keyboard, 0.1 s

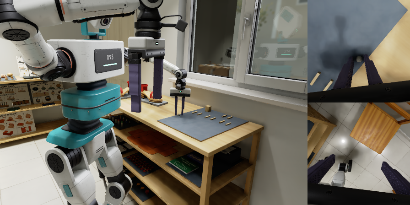R -14 153 548, 0 100 0, -39 0 -92, 128. L 174 445 1296, 0 100 0, -99 0 12, 29. Base. Camera 472, 0 28 96, 100 -1 0

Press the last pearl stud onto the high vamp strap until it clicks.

L> f2
